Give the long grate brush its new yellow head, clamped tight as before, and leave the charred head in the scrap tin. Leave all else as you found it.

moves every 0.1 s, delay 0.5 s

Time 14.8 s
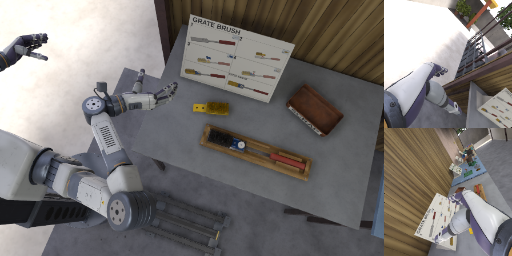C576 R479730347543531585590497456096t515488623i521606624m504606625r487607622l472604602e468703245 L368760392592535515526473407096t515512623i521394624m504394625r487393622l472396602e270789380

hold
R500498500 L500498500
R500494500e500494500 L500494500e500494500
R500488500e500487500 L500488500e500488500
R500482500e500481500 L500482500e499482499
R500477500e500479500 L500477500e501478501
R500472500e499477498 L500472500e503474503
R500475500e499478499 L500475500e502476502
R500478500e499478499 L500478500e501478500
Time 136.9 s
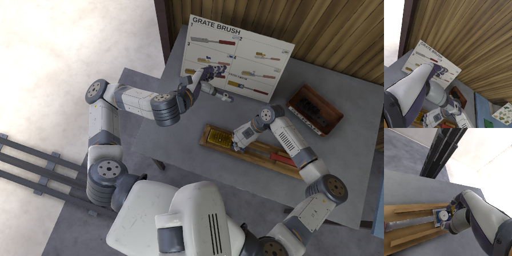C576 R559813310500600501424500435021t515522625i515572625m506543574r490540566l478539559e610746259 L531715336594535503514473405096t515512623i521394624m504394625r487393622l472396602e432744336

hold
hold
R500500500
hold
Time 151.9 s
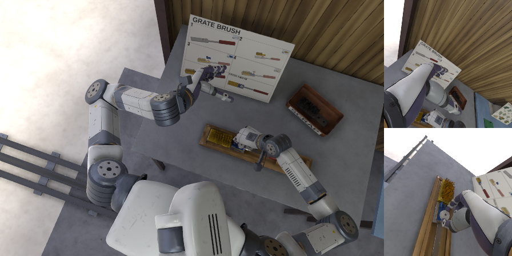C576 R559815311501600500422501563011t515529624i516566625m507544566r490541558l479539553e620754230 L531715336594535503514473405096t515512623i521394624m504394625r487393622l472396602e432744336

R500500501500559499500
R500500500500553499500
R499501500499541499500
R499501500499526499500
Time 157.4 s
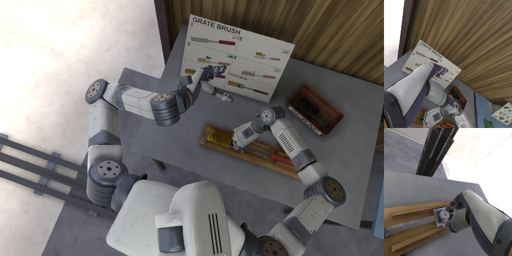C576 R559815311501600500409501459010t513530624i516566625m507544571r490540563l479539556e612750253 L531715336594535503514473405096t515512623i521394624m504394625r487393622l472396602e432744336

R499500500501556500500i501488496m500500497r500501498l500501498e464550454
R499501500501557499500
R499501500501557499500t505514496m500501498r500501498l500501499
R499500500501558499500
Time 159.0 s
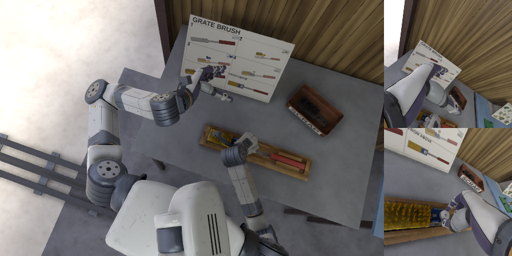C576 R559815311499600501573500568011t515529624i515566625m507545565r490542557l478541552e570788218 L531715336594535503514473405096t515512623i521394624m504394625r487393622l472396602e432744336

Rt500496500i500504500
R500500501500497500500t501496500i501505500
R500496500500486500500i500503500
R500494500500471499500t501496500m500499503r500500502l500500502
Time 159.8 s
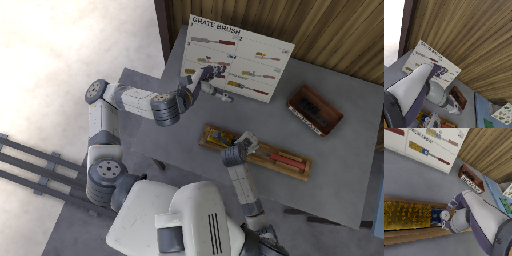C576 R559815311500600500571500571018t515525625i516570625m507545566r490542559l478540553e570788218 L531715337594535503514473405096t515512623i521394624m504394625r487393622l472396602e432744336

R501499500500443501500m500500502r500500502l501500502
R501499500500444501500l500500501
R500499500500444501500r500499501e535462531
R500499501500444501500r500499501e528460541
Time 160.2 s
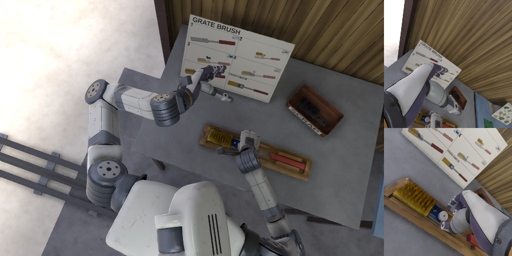C576 R559813311501600500515500599021t515522625i515572626m506544572r490541563l478539557e589782214 L531715336594535503514473405096t515512623i521394624m504394625r487393622l472396602e432744336

R502499501499444501500
R502499501499444501500
R499500500499442501500
R499500500499442501500
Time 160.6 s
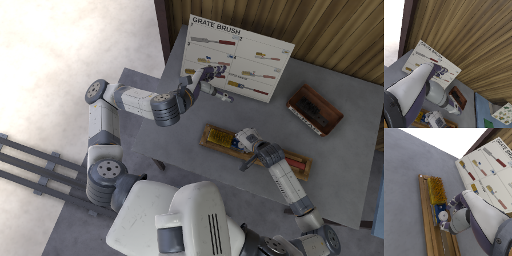C576 R559812311501600500439501580021t515522625i515572626m506544574r490541565l479539559e611766219 L531715336594535503514473405096t515512623i521394624m504394625r487393622l472396602e432744336

R499499501499441501500
R499499501499440500500e477489552
R499499500499441500500
R500500500499443499500
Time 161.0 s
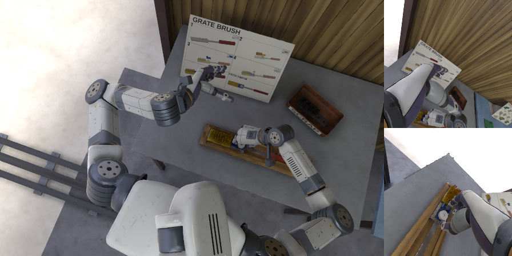C576 R559812311501600501401501513021t515522625i515572626m506544574r490541566l478539560e617754235 L531715336594535503514473405096t515512623i521394624m504394625r487393622l472396602e432744336

R500502500499450499500e478488533
R500504500499461499500e485484527
R500505500500477499500e492487518
R500506500500491500500e496494508
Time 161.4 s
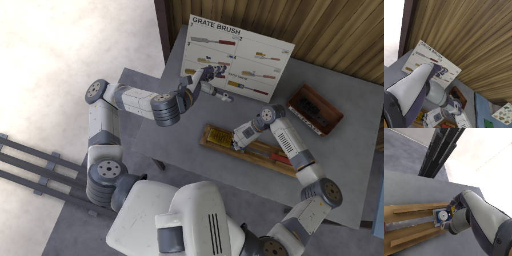C576 R559812311500600501423500437021t515522625i515572626m506544574r490541566l478539560e610752255 L531715336594535503514473405096t515512623i521394624m504394625r487393622l472396602e432744336

Re498500502
hold
R500500500
hold
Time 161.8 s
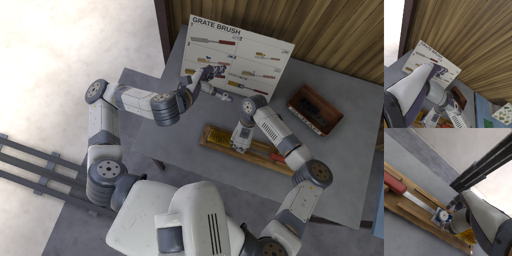C576 R559813311500600500475500403021t515522625i515572626m506544574r490541566l478539560e602746269 L531715336594535503514473405096t515512623i521394624m504394625r487393622l472396602e432744336

hold
hold
hold
R501501500
hold
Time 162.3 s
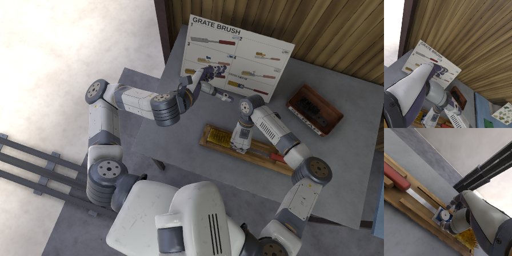C576 R559815311500600500479500402021t515522625i515572626m506544574r490541566l478539560e601745271 L531715336594535503514473405096t515512623i521394624m504394625r487393622l472396602e432744336

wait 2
Rt500506500i500493500
hold
Rt500505500i500492499
R500500500500502500500t500505500i500497499
R500500500500512500500t500501500i500496499
R500500500500526500500t501506498i501491498m500500499l500500499
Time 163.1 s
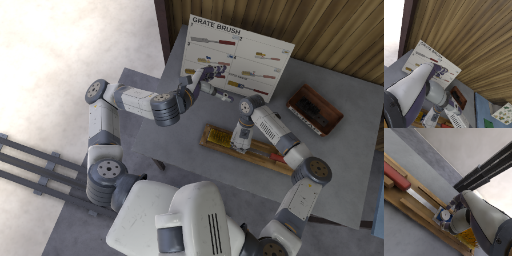C576 R559815311500600500479500402021t515522625i515572626m506544574r490541566l478539560e601745270 L531715336594535503514473405096t515512623i521394624m504394625r487393622l472396602e432744336

R500500500500541500500t501511496i501485496m500500497r500500497l501500497
R500500500500551500500t502515496i502483495
R500500501500557500500m500500497r500500497l501501497e526508460
R500500501500559500500m500500497r500500497l501501498
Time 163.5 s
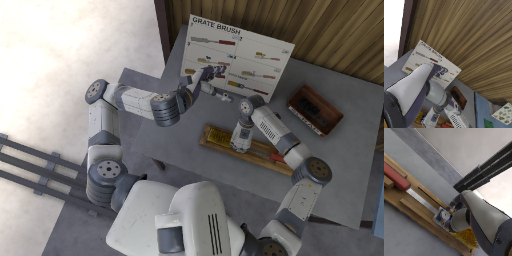C576 R559815311500600500478500403013t515527625i515567626m506544574r490541566l478539560e601745270 L531715336594535503514473405096t515512623i521394624m504394625r487393622l472396602e432744336

R501500501501559500500t501513496m500500497l500500498
R501500500501558500500m500500497r500500497l500500498
R501500500501558501500e520501452
R501500500501556501500m500500497r500501497l500501498e513504455
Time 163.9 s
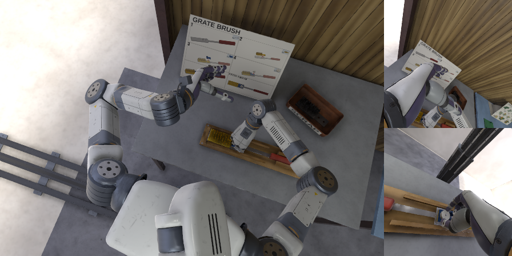C576 R559815311500600500433500426011t515528624i515565626m506544572r490540563l479539557e607749262 L531715336594535503514473405096t515512623i521394624m504394625r487393622l472396602e432744336

R500500500501555500500e498521453
R499500501501555500500m500500497r500501498l500501498e478542451
R500500501501556500500e463550453
R501500500501556499500
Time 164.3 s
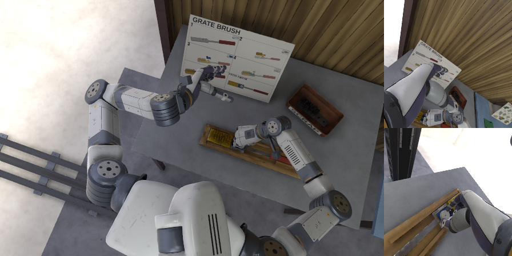C576 R559815311501600499400501500011t516529624i515565626m506544568r490540560l479540554e616752243 L531715336594535503514473405096t515512623i521394624m504394625r487393622l472396602e432744336

R501500500501557499500m500501499r499501499l500501499
R500500501501559499500
R500500500500560499500
R500500500500559499500
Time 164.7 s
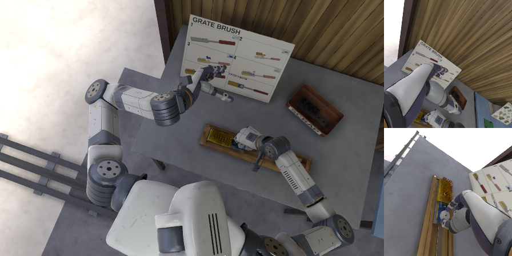C576 R559815311500600499429501570012t515528624i515565626m506544565r490541557l478541552e616760224 L531715336594535503514473405096t515512623i521394624m504394625r487393622l472396602e432744336

R500500500500551499500
R499500500499541498500e454515517
R499500500499526498500
Re492502510
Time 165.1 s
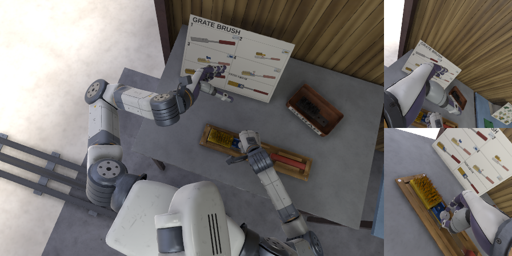C576 R559815311499600500500500600012t515527624i515564625m506545563r490542556l478542551e598777213 L531715336594535503514473405096t515512623i521394624m504394625r487393622l472396602e432744336

hold
R500499500500500500500
hold
Rt501510498i502490497
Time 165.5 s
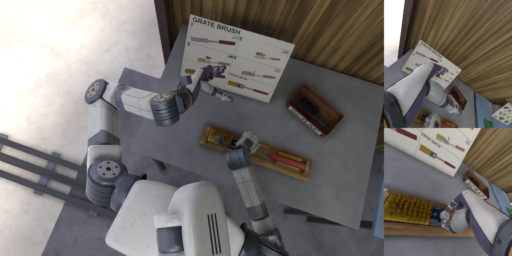C576 R559815311499600501566500575012t515528624i515564625m506545563r490542556l478542551e573787216 L531715336594535503514473405096t515512623i521394624m504394625r487393622l472396602e432744336

R500500500t500502500i500498500
Rt500498500i500502500
Rt500497500i500504500
R500499500500496500500t500495500i500507500m500500501r500500501l500500501
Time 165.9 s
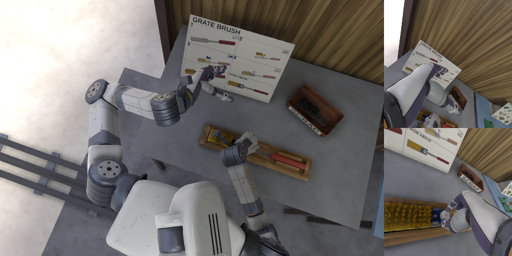C576 R559815311500600500573500568012t515528624i515564625m506545563r490542556l478542551e571788219 L531715336594535503514473405096t515512623i521394624m504394625r487393622l472396602e432744336

R500496500500485500500t501495500i500506500m500499505r500500503l500498504
R500494500500471500500t501498500i500503500m500498507r500499503l500499503
R500494500500457500500m500499507r500498507l501498505
R501496499500446500500m500500506r500499505l500500503e564472489
R501498499500442500500l500500503e568463496
R501499499500441501500r500500502l501500502
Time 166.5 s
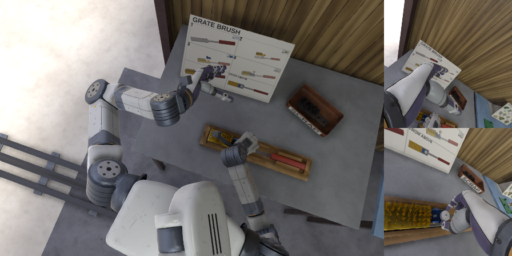C576 R559815311500600500570500571020t515523624i515571626m506545564r490542557l478542551e572788218 L531715336594535503514473405096t515512623i521394624m504394625r487393622l472396602e432744336

R500499500500443501500m500500501r500500502l501500501
R501499501500444501500l501500501
R500499501500445501500r500500501l500499501
R500499501500447502500e527461539
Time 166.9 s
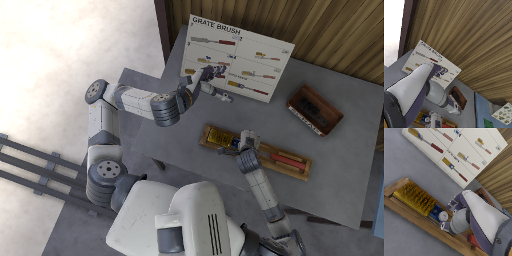C576 R559813311501600500515500599021t515522624i515572626m506543573r490541563l478540557e590781214 L531715336594535503514473405096t515512623i521394624m504394625r487393622l472396602e432744336

R500500500499446501500
R502500501499445501500l501500501
R499500500499443501500
R499499501500442501500
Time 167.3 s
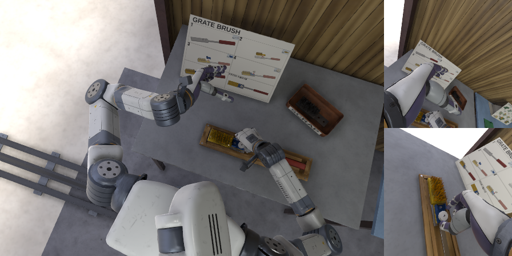C576 R559813311502600500440501580021t515522624i515572626m506543574r490541565l479540558e612765219 L531715336594535503514473405096t515512623i521394624m504394625r487393622l472396602e432744336

R499499500499441500500
R500499500499441500500e477489551
R500500500499440500500
R500500500499441499500
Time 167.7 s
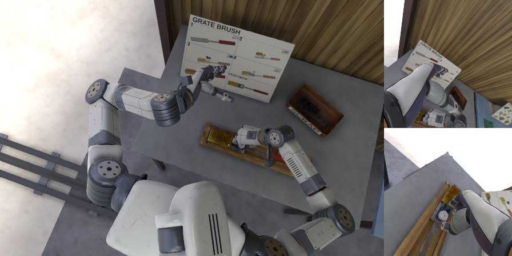C576 R559813311501600500401501515021t515522624i515572626m506543574r490540566l479539559e618754235 L531715336594535503514473405096t515512623i521394624m504394625r487393622l472396602e432744336

R499502500499450499500
R499504500499460499500e483488527
R500506500499476499500e491488518
R501505501e496491510
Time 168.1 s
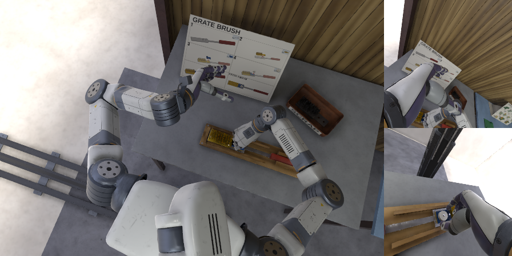C576 R559812311500600501422500438021t515522624i515572626m506543574r490540566l479539560e610751254 L531715336594535503514473405096t515512623i521394624m504394625r487393622l472396602e432744336

R501504500e499496503
R500502500500500500500
hold
hold
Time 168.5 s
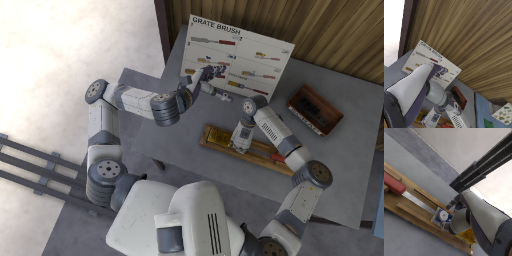C576 R559814311500600500475500403021t515522624i515572626m506543574r490540566l479539560e602747268 L531715336594535503514473405096t515512623i521394624m504394625r487393622l472396602e432744336

hold
Rt500504500i500494499
hold
Rt500504500i500495500
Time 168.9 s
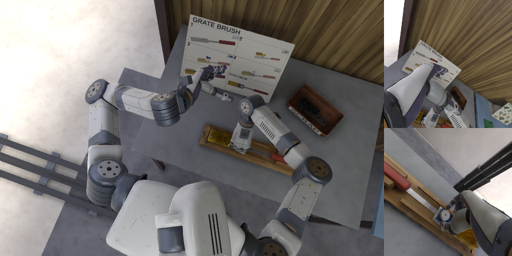C576 R559815311500600500479500402021t515522624i515572626m506543574r490540566l479539560e601745271 L531715336594535503514473405096t515512623i521394624m504394625r487393622l472396602e432744336

R500500500500502500500t500503500i500501500
R500500500500513500500t500503500
R500500500500526500500t500503500
R501501500500541500500t499504500
R501500499500552500500t500503499i500496499l500500499e524508467
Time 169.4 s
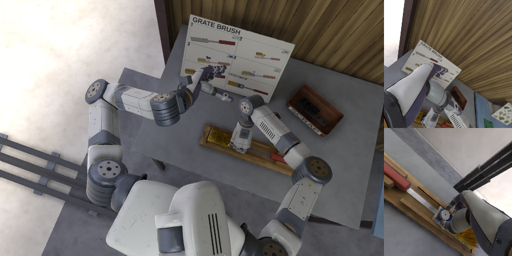C576 R559815311500600500479500402016t516525624i515568625m506543574r490540566l479539560e600745271 L531715336594535503514473405096t515512623i521394624m504394625r487393622l472396602e432744336

R501500499500557500500t501508498i501490498m500500497r500500497l500500498
R501500499501559500500t502512496i502487497l500500497
R500500499501559501500i501488497m500500497r500500497
R500500499501559501500t502512497i501488497m500500497r500500497l501501497e524504450
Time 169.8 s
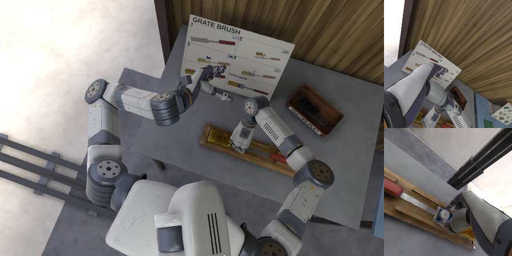C576 R559815311500600500456500410014t515528624i515570625m506543574r490540566l479539560e602746268 L531715337594535503514472405096t515512623i521394624m504394625r487393622l472396602e432744336

R500501500501558501500t501508498i500493498m500500497
R500501500501556500500t501505499i500496499m500500497r500500497l500501498e513505455
R499500499501555501500r500501498e498522453
R498500500501556501500e479541450
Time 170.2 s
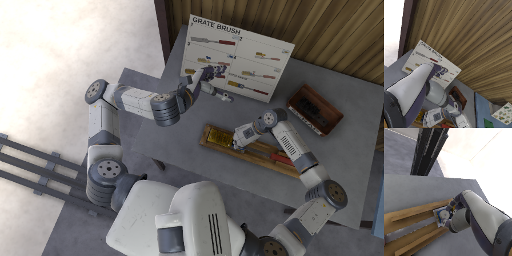C576 R559815311501600500405501469010t514530624i516566625m507543571r490540563l479539557e612749253 L531715336594535503514473405096t515512623i521394624m504394625r487393622l472396602e432744336

R499501500501556500500e464550454
R500500500500556499500t503506499r500500501
R500500501500558499500m500501501
R499501501501558499500e443543486
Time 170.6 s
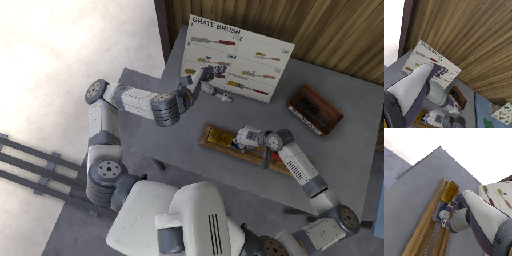C576 R559815311501600500412501547011t514529624i515567625m507543568r490540560l479540554e620751234 L531715336594535503514473405096t515512623i521394624m504394625r487393622l472396602e432744336

R499501501501559499500
R500501501500558499500t502507499
R499501501500552499500
R499501501500541499500
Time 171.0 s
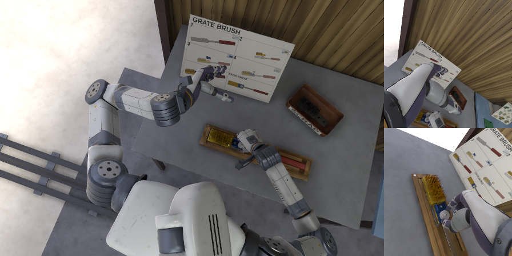C576 R559815310500600499470501595011t514529624i515566625m507543567r490541560l478541554e609768217 L531715336594535503514473405096t515512623i521394624m504394625r487393622l472396602e432744336

R499501501500526499500t502507498
hold
hold
R500501501499500499500
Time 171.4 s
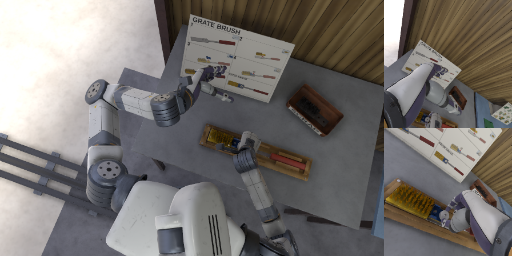C576 R559815311499600500549500587011t514529624i515566624m507544568r490541560l478541554e585784214 L531715336594535503514473405096t515512623i521394624m504394625r487393622l472396602e432744336

hold
hold
Rt501504499i500498500
Rt500501500i500499500
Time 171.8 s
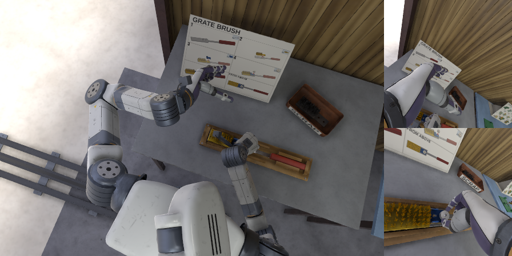C576 R559815311499600501573500568011t514529624i515565624m507544568r490541560l478541554e570788218 L531715336594535503514473405096t515512623i521394624m504394625r487393622l472396602e432744336

Rt500499500i500502500
R500500500500497500500t500497500i500504500
R500497500500487500500t501497500e518495496
R500495500499474500500i500501500
R501494500500459500500t501497500i500501500m500500502r500500502l500500502
R500495500500448500500m500499504l500498503
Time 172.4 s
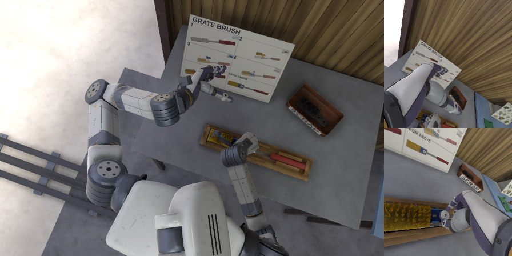C576 R559815311500600501574500568012t514528624i515566625m507544568r490541560l478541554e570788218 L531715336594535503514473405096t515512623i521394624m504394625r487393622l472396602e432744336

R500497500500443500500t501497500i500502500r500500502e567466494
R500499500500441501500i500502501m500499503r500500502l501499503
R501500500500441501500m499500502r500500502
R501499500500443501500r500500502
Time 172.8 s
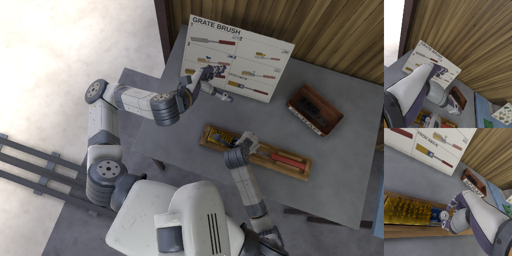C576 R559814311500600500561500579017t514525624i515569625m507544568r490541560l478541554e576787217 L531715337594535503514473405096t515512623i521394624m504394625r487393622l472396602e432744336

R500499500500445501500m500501501r500500502l500500501
R500499500500446502500e529461537
R500499501500445502500e519466543
R502499502500445501500
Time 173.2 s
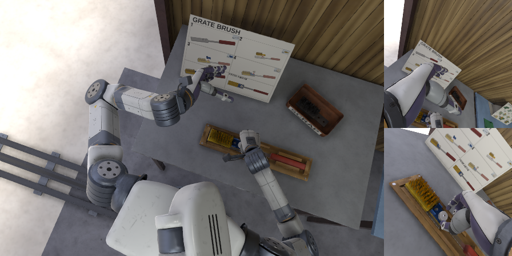C576 R559813311501600500489501599020t515522624i515571625m507543572r490541563l478539558e601775215 L531715336594535503514473405096t515512623i521394624m504394625r487393622l472396602e432744336

R500500501499444501500
R499499500499442500500
R499499500499441500500
R499499500499440500500
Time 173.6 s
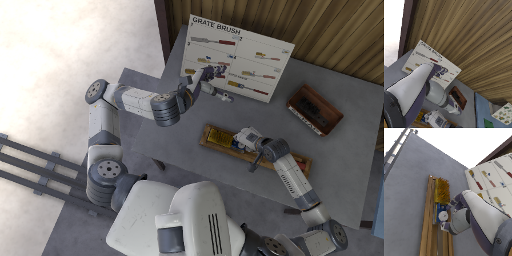C576 R559813310501600500422501563021t515522624i515572626m506544574r490541565l479539559e616759225 L531715336594535503514473405096t515512623i521394624m504394625r487393622l472396602e432744336

R499500500499440500500
R499499501499441500500e475487545
R500501500499448500500
R500503500499457499500e482488528
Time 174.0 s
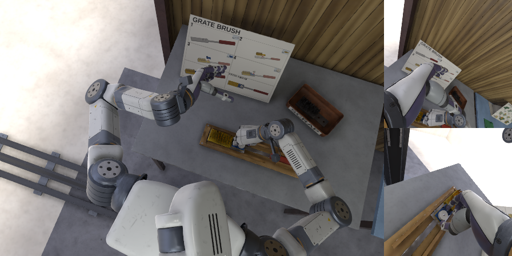C576 R559813311501600500400501490021t515522624i515572626m506544574r490541566l479539560e615753243 L531715336594535503514473405096t515512623i521394624m504394625r487393622l472396602e432744336

R500505500500472499500e489489519
R500505501e495490512
R501505500500497500500e498495505
hold
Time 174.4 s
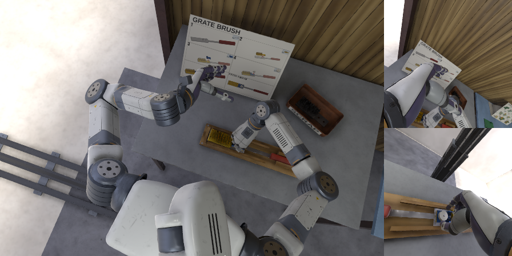C576 R559813311500600501440500420021t515522624i515572626m506544574r490541566l479539560e605750262 L531715337594535503514473405096t515512623i521394624m504394625r487393622l472396602e432744336

hold
hold
Ri500498500
Rt500504501i500495500
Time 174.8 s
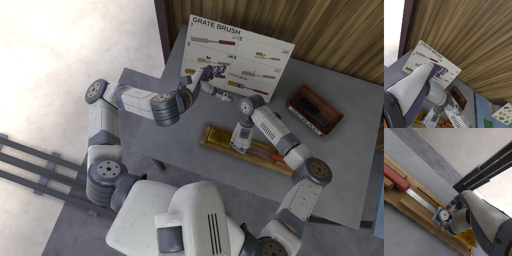C576 R559814311500600501479501402021t515522624i515572626m506544574r490541566l479539560e601745270 L531715336594535503514473405096t515512623i521394624m504394625r487393622l472396602e432744336

Ri500495500
Rt500504500i500494500
R500500500500502500500t500506500i500499500
R500500500500513500500t500506500
R500500500500526500500t500501499i500497499
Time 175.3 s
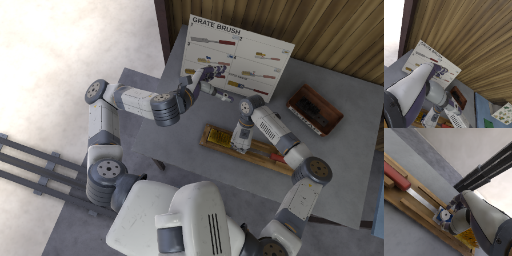C576 R559815311500600500479500402021t515522624i515571626m506544574r490541566l479539560e601745271 L531715336594535503514473405096t515512623i521394624m504394625r487393622l472396602e432744336

R500500500500541500500t500504498i500490498
R500500500500551500500t501510497i501486497m500500497r500500497l501500498
R501500500500557500500t501514496i502484495e527509460
R501501500501558501500t502513497i502486496m500500497r500500497l501500497
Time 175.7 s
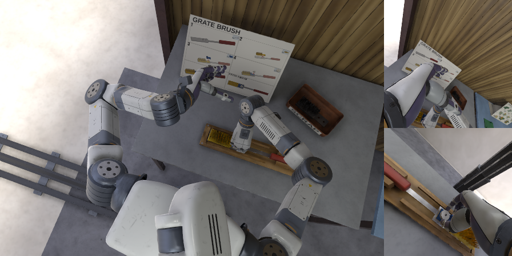C576 R559815311500600500478500402014t515526625i515568626m506544574r490541566l479539560e601745270 L531715336594535503514473405096t515512623i521394624m504394625r487393622l472396602e432744336

R501501500501558501500t502508499i501491498m500500497r500500497l501500497
R501502500500559500500t502504499i501494499m500500497e523504450
R502503500500558500500t501502500i501496499m500500497r500501498l500501498
R501504499501557500500t501503499i501495498r500501498e512506454
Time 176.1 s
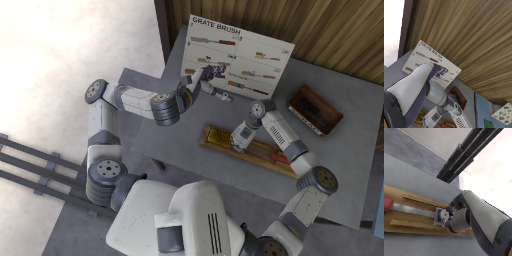C576 R559815311501600500433500426011t515529624i515565625m507544573r490541565l479539559e607748262 L531715336594535503514473405096t515512623i521394624m504394625r487393622l472396602e432744336

R501503499501556501500t501505499i501494498m500500498e497523451
R500503499501555501500i501493498m500500498r499501498l500501499e478542449
R500503499500556500500t503507498i501492497l500501498e464550453
R501504499500557499500t504508498i501491497m500501498r500501498
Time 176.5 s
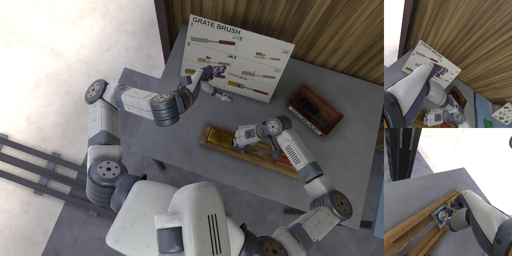C576 R559814311501600500400501499003t515534623i516560624m507544569r490541561l480539555e617751243 L531715336594535503514473405096t515512623i521394624m504394625r487393622l472396602e432744336

R501504499500557499500
R501504499500559499500t505509498i501490497m500501498r500501498l500501499
R500504499500560500500
R500504499499560499500
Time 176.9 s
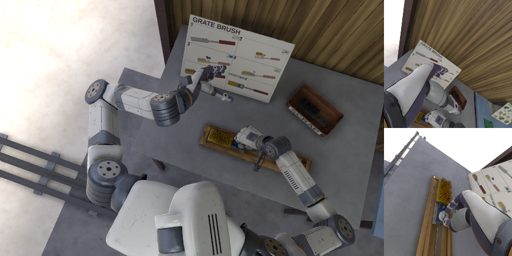C576 R559814311500600500428500570003t512534623i516560624m507544566r490542559l479540554e616759224 L531715336594535503514473405096t515512623i521394624m504394625r487393622l472396602e432744336

R500504499499552499500
R500504498499542499500
R500503498499526499500
R499503498498512499500
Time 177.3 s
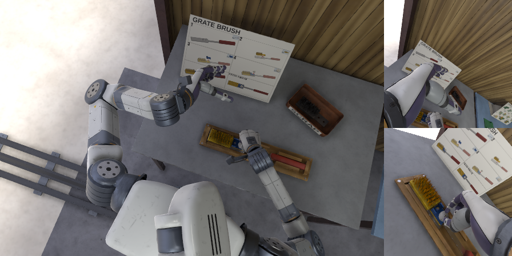C576 R559814311499600500499500600003t510534623i517559624m507545564r490543557l478541552e599776214 L531715336594535503514473405096t515512623i521394624m504394625r487393622l472396602e432744336

hold
hold
R499504499499500500500l500500499
Rt507506498i501494498m500499501r500500501l501500500
